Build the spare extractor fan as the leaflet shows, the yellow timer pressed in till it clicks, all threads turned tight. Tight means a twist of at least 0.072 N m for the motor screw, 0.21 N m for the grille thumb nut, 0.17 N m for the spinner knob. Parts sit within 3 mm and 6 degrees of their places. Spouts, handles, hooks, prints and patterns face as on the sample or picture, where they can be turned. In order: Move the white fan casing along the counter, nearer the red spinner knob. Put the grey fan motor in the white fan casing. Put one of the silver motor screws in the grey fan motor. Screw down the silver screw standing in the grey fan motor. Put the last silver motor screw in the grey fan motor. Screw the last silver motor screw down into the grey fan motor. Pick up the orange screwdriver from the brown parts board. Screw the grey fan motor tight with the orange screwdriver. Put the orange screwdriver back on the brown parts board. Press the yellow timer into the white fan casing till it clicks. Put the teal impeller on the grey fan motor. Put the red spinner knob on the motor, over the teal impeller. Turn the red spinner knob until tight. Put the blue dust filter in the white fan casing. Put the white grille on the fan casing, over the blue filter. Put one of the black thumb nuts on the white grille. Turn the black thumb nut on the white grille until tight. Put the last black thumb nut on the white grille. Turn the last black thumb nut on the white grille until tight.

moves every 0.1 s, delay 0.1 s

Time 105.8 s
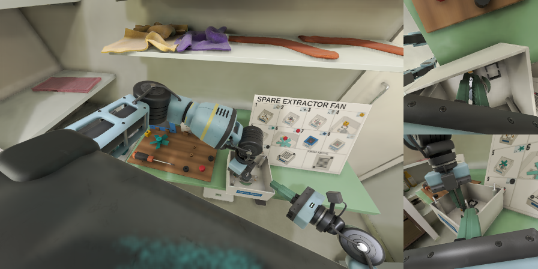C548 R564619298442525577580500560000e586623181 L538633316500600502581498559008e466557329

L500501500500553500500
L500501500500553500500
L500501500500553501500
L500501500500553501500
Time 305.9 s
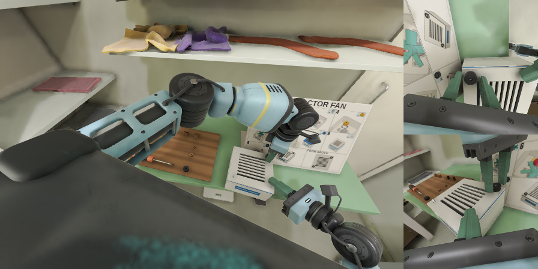C548 R563617300454536581587500549000e584624183 L569616326501600502466502406036e494546315

L500500501500449500500
L500502499500449500500e502497499
L500500500500449500500
L501500501500449500500
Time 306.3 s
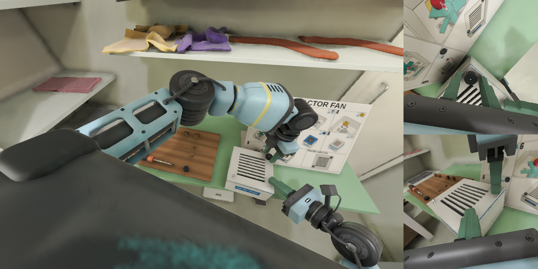C548 R563617300454536581587500549000e584624183 L569616327501600503551502414036e495545315

L501500500500449500500e502495499
L500500500500449499500
L500500500500449499500
L500499501500449500500e502495497
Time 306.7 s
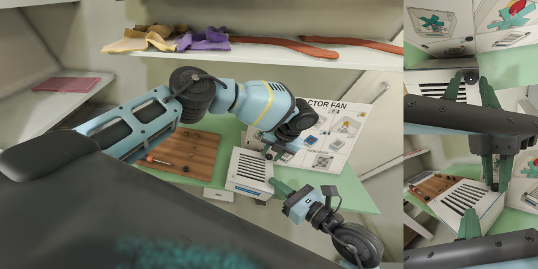C548 R563616299454536581587500549000e584624183 L569615326501600503594500465036e495543315

L500500500500449500500
L501500500500450500500
L500502500500449500500e502496498
L500501501500449500500
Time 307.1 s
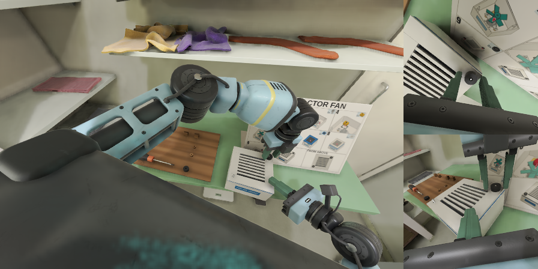C548 R563617300454536581587500549000e584624183 L569616326500600502591499541036e496541314

L500500501500449500500
L500500500500454499500e501494499
L500500500501462499500
L500500500500475500500
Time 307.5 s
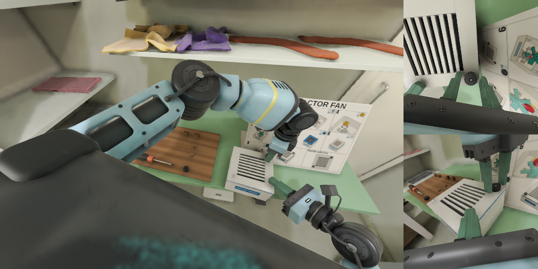C548 R563617300454536581587500549000e585624183 L569615326501600503545497589036e496539313

L501501500500489500500
hold
hold
L500500500500500500480
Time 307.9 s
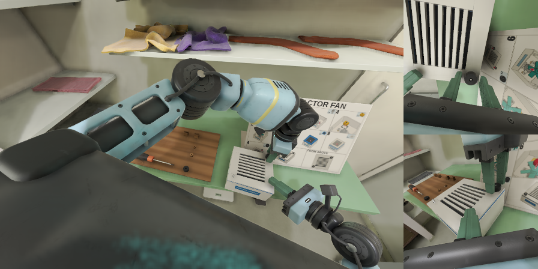C548 R563617300454536581587500549000e584624183 L569616326501600503536497593036e496539313

hold
L500500501
hold
L500500501499507500500
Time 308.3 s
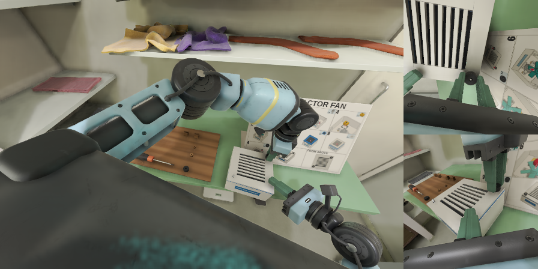C548 R563617300454536581587500549000e584624183 L569615326501600503535497593023e496539313

L500500501499520501500
L500500501500533501490
L500500501500543501500e499502501
L500500501500548501500
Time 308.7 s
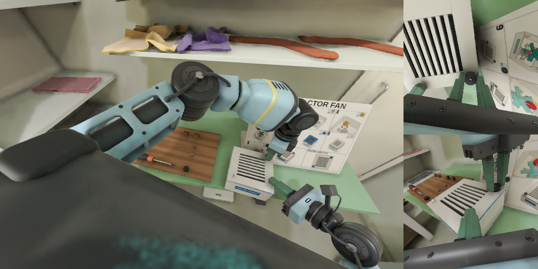C548 R563617300454536581587500549000e584624183 L569615326501600503580498561023e496540314

L500500501500550501500
L500500501500551501500e499503500
L500500501500551501500
L500500501500551501500
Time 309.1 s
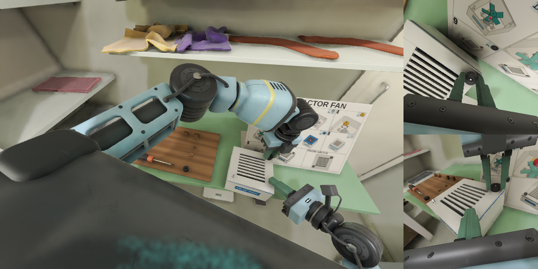C548 R563617300454536581587500549000e584624183 L569616326501600503600499497023e495542315

L500500501500551501500e500503500
L500500501500551501500
L500500501500550501500
L500500501500550501500e501502500
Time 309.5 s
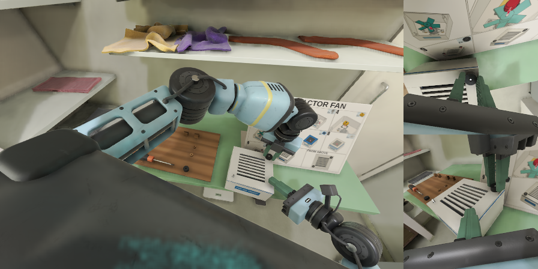C548 R563617300454536581587500549000e584624183 L569616326501600502570501428023e494545315

L500500501500551501500
L500500501501551501500
L500500501501551500500e499502500
L500500501500551500500
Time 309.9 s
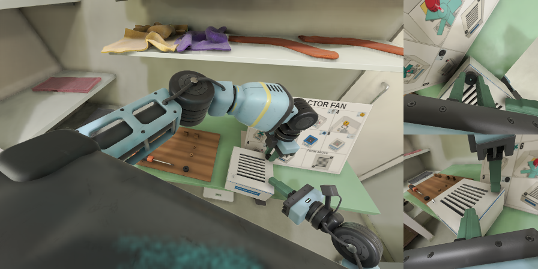C548 R563617300454536581587500549000e584624183 L569616326501600502499502400023e494546315

L500500500500551500500
L501500500500551500500e500501501
L501500500500551500500
L501500500500551500500
